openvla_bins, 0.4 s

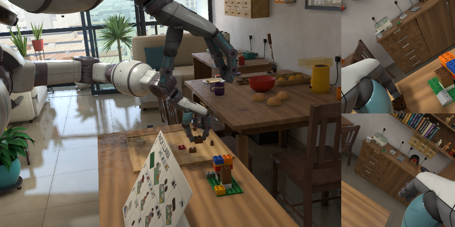R 54 -80 843, 7 95 30, 98 -13 18, 119, tips 21 -14 152, 30 130 154, 6 130 155. L 106 91 1512, 8 95 30, -97 14 -19, 13, tips 22 -35 153, 24 -81 154, 9 -55 78. Base. Camera 684, -7 -95 -30

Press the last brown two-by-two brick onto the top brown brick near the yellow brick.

128 128 128 128 128 128 255 128 128 128 128 128 128 128 128 128 157 136 57 128 131 129 0 128 128 128 128 128 128 128 128 128 128 128 128
